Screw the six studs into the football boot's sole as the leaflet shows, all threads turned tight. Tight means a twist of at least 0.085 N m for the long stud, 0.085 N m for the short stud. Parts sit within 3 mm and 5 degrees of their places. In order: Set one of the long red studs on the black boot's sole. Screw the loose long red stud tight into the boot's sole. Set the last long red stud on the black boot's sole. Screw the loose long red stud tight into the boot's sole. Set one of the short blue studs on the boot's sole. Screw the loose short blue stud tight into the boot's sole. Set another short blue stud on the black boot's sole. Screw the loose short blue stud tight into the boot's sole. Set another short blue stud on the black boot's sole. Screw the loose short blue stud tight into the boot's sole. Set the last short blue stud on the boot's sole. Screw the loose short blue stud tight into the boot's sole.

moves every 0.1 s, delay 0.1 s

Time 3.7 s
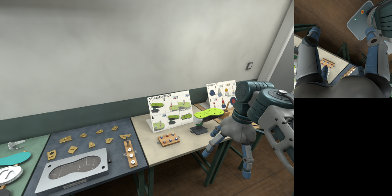C527 R581604333500600500401500487160t500407658i593500658m500593658r407500658e572558264 E493528

hold
B500500497
B500500489
B500500478
B500500467
B500500458
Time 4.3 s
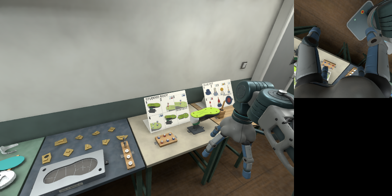C527 R581604333500600500401500487160t500407658i593500658m500593658r407500658e572558264 E493528

R501500500 B500500449
B500500441
B500500434
R500500499 B500500429
B500500425
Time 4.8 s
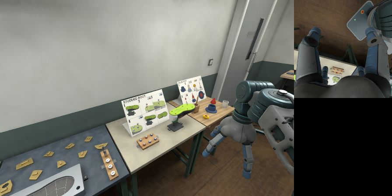C527 R582604333500600500401500487160t500407658i593500658m500593658r407500658e572558264 E493528

B500500422
B500500420
B500500421
B500500422
B500500425
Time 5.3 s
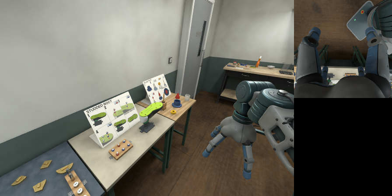C527 R581604333500600500401500487160t500407658i593500658m500593658r407500658e572558264 E493528

B500500430
B500500436
B500500443
B500500451
B500500461
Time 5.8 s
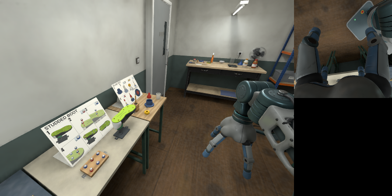C527 R581604333500600500401500487160t500407658i593500658m500593658r407500658e572558265 E493528

B500500471
R499500501 B500500481
B500500491
B504500492
B514500481
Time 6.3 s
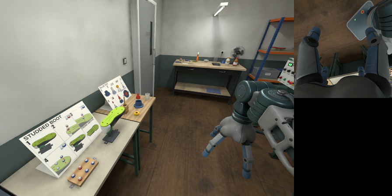C527 R581604334500600500401500487160t500407658i593500658m500593658r407500658e572558265 E493528

B525499464
B534498449
R501500500 B541498440
B546497435
B547497432
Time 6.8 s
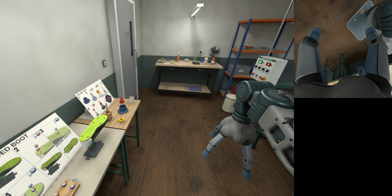C527 R581604333500600500401500487160t500407658i593500658m500593658r407500658e573558264 E493528

B546497434
B541498441
B534498451
B525499465
B515499481
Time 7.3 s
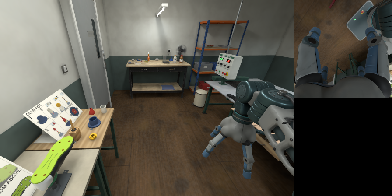C527 R581604333500600500401500487160t500407658i593500658m500593658r407500658e572558264 E493528

B506500497
R499500499 B505500510
R499500500 B511500522
B519500533
B525501545
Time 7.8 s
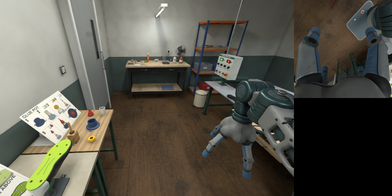C527 R581604333500600500401500487160t500407658i593500658m500593658r407500658e572558264 E493528

R499500501 B530501555
B535502562
B539502569
B542503575
B544503578
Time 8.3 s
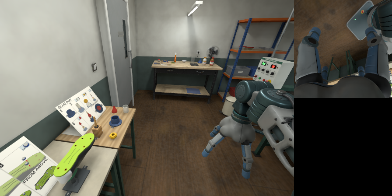C527 R581604334500600500401500487160t500407658i593500658m500593658r407500658e572558265 E493528

B545503578
B544503577
B543503576
B541503572
B538503565
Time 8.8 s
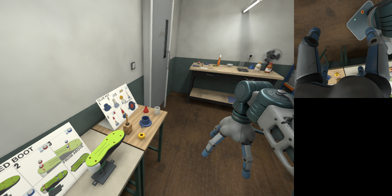C527 R581604334500600500401500487160t500407658i593500658m500593658r407500658e572558264 E493528

B533502557
B528502547
B522502537
B516501526
B509501513
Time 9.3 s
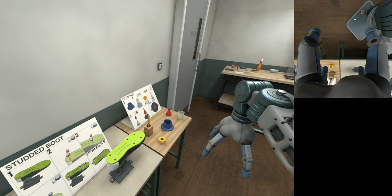C527 R581604334500600500401500487160t500407658i593500658m500593658r407500658e573558264 E493528

R501499498
hold
hold
hold
B500500500 E501501
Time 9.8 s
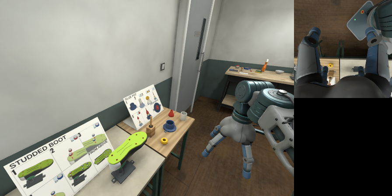C527 R581604333500600500401500487160t500407658i593500658m500593658r407500658e572558264 E493528

E514513
E542538
E574567
E598589
E603594
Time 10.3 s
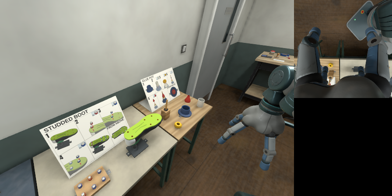C541 R606599311500600500401500512160t500407658i593500658m500593658r407500658e580553247 E507541

E587580
E556551
hold
hold
hold
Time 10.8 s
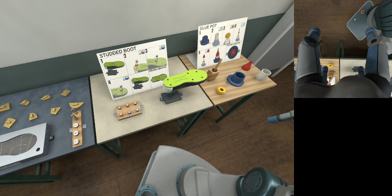C557 R626593279500600500409500542160t500407658i593500658m500593658r407500658e582547225 E525557

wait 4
Ri505500498r495500498
Ri515500493r485500493
Ri525500485r475500485
Ri521500487r479500487
Ri514500490r486500490
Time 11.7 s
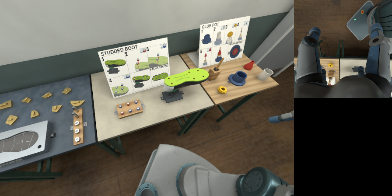C557 R626593278500600500409500542160t500407658i613500647m500593658r387500647e582547225 E525557

Ri511500491r489500491
hold
hold
R496502511t500506500m500494500
R492503523500501500500t500512500m500488500
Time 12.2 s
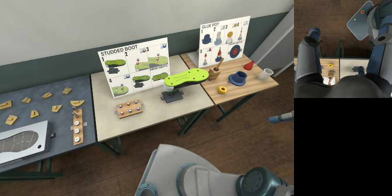C557 R626593280500600500410500543160t500408658i624500638m500592658r376500638e582547226 E525557

R487506535500502500500t500512500
R483507543500502500500t500511499m500489499
R476509550500502500500t500511500m500489500
R470511555500502500500t500511500m500489500
R464512555500502500500t500512500m500488500
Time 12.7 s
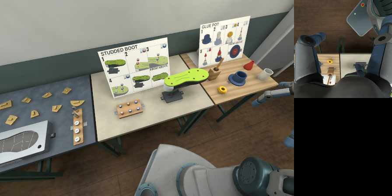C557 R615597303500600499411501546128t500427658i624500638m500575658r376500638e587546238 E525557

R460512553501503500500t500512500m500489500
R457512550501503500500t500512500m500489500
R454513548501502500500t500512500m500489500
R451514545501502500500t500512500m500489500
R448513541501502500500t500512500m500489500
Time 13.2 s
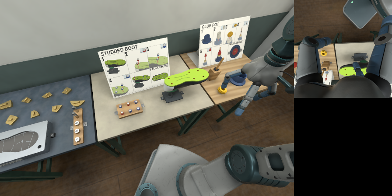C557 R593604328500600499414500551094t500445658i624500638m500559658r376500638e588545257 E525557

R446513537501502500500t500512493m500488500
R445514534501502500500t500512483m500488495
R443515530500503500500t500512475m500488486
R441515527500503501500t500512477m500488480
R439516524501503501500t500511485m500487474
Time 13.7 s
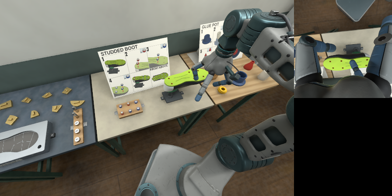C557 R563612345501600499416501555056t500465634i624500638m500541647r376500638e580545276 E525557

R439516520501502501500t500510493m500489480
R438517516501502501500t500506498m500490488
R438518513501502501500t500505499m500491495
R437519509500503501500t500503499i499500501m500499497r501500501
R436520506500503501500t500502500i500500499m500496499r500500499e470508525
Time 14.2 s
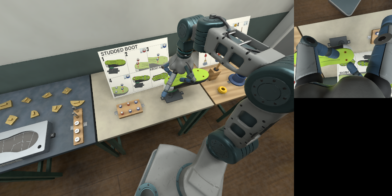C557 R531621353500600499419501559031t500476627i624500638m500526627r376500638e565547291 E525557

R437521502501502500500t500501500i499500501m500498499r501500501e468509522
R438522499501502500500t500500501i501500500m500496501r499500500
R438524496501502501500t500501500i499500501m500499500r501500501
R439526493500503501500t500500501i501500500m500501501r499500500
R442528490500503501500m500499500
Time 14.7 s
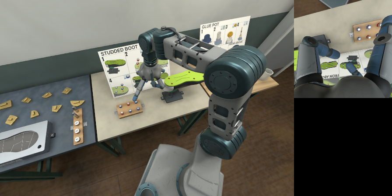C557 R498633352501600500422501563028t500477627i623500639m500524627r377500639e546552301 E525557

R444531488500502501500t500499500
R449536487501502501500m500499500
R455539487501502501500
R467538489500502501500
R479534492
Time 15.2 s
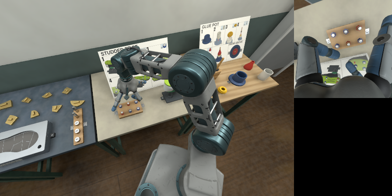C557 R473652345501600500425501566028t500476627i624500638m500524627r376500638e527559306 E525557

R490527496
R497519498
R500510500
hold
hold
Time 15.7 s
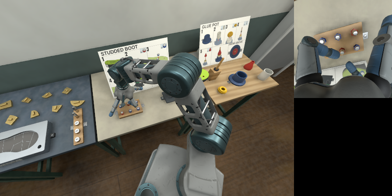C557 R470660344500600500425500567028t500476627i624500638m500524627r376500638e523562308 E525557

hold
R501507500
R502514500
R502519500
R501518500
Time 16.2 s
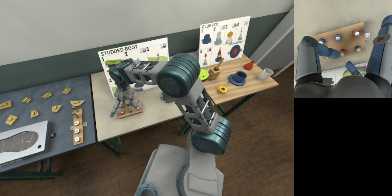C557 R471665344500600500425500566028t500476627i624500638m500524627r376500638e522564309 E525557

R501516499
R500513500
R500510500
R500506500
R500503500
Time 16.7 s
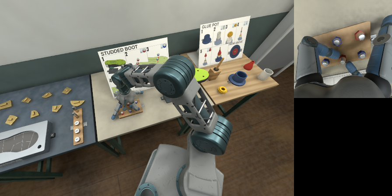C557 R471671344500600500425500566028t500476627i624500638m500524627r376500638e520566310 E525557

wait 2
Rm500500501
Rt500504501m500496501
R500501500
Rt500505501m500496501
Rt500505500m500495500
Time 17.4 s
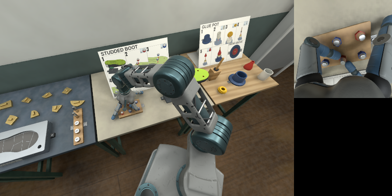C557 R471671344500600500425500566020t500481627i624500638m500520627r376500638e520566310 E525557

Rt500505500m500495500
Rt500505500m500495500
Rt500500499i499500501m500500499r501500501
Rt500501498i497500503m500498497r503500503
Ri493500506m500497496r507500506
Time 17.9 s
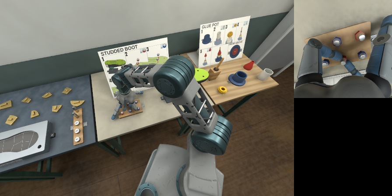C557 R471672344500600500425500566015t500484627i624500639m500517627r376500639e520566310 E525557

Rt500502499i493500506m500496498r507500506
Ri493500506r507500506
Ri493500505r507500505
R500501500i493500505m500497498r507500505
Ri493500505r507500505
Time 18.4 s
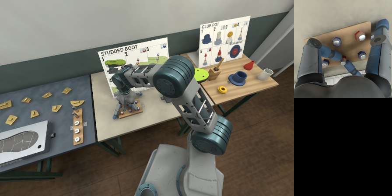C557 R471672344500600500425500566014t500484627i614500647m500517627r386500646e520566310 E525557

R500500500i493500505r507500505
R500498500
R500496500i493500505r507500505
R501493500
R501488500i497500502
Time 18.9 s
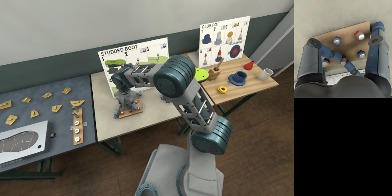C557 R471670344500600500425500566014t500484627i607500651m500517627r392500651e521566310 E525557

R501480500i501500499r499500499
R502472500500498500500
R504464501500495500500
R507460501500491500500i498500501
R509460502500487500500i496500502
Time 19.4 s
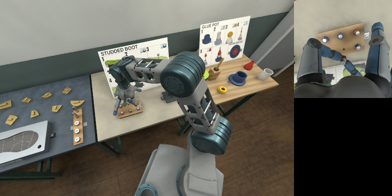C557 R472654345499600500421500561014t500484627i608500651m500517627r392500651e526560306 E525557

R512461502500483499500
R515462503500482499500i496500502
R518463503500482499500i495500502
R521465504500482500500
R524467505499482500500i495500502
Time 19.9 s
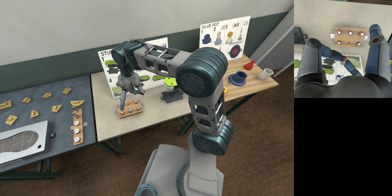C557 R481635346500600501406499533014t500484627i601500654m500517627r391500651e536554302 E525557

R527470505499482499500
R530473505500482499500
R533476506500482500500
R536479506500482500500
R537483507500482499500
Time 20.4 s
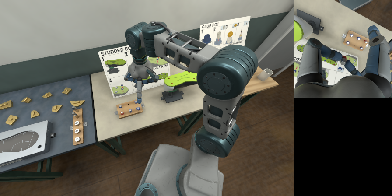C557 R497621349499600500400499500014t500484627i598500655m500517627r391500651e548550298 E525557

R538488507500482499500
R540492507500482499500
R541495508500482500500
R541498507500482500500
R540503507500482500500
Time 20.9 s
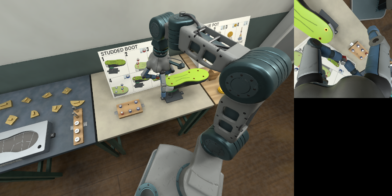C557 R518617353499600500405499468014t500484627i598500655m500517627r391500651e560548294 E525557

R539508507500482499500
R535512507500486499500
R528515505500492499500
R518515503
R509512501500500500500
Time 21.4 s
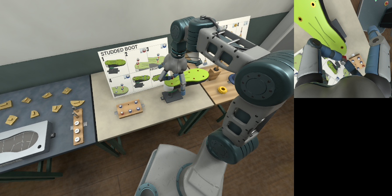C557 R534624356500600500414500449014t500484627i598500655m500517627r391500651e566548293 E525557

R503507501
R501503500
hold
hold
hold
R500508500
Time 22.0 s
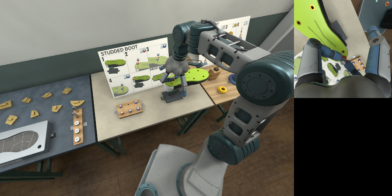C557 R534625356500600500414500449014t500484627i598500655m500517627r391500651e567548293 E525557

R500516500e502504503
R500516500
R500511500
R500507500
R500505500
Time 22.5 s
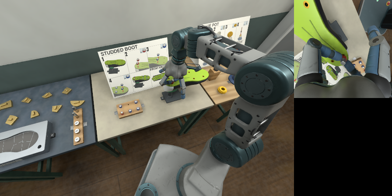C557 R534631356500600500414500449014t500484627i598500655m500517627r391500651e567550294 E525557

R501503500
R500502500500503500500t500503498m500497499
R500502500500516500500
R500501500500527500500
R499501500500521500500
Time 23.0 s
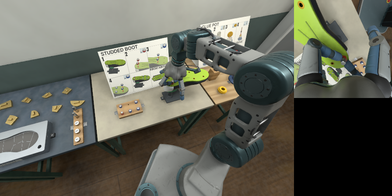C557 R534633356500600500407500463013t500484627i598500655m500517627r391500651e567550294 E525557

R499501500500509500500
hold
hold
R500499500t500502499m500498499
R500496500t500501500m500499500
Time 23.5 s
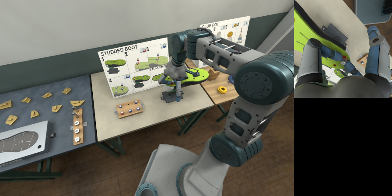C557 R535632356500600500403500476014t500484627i598500655m500517628r391500651e567549294 E525557

R499489500t500499500m500501500
R499481500t500497499m500503499
R500476499t500494500m500506500
R501475500t500492500i512500494m500508500r493500495
R501478500i515500491r489500492
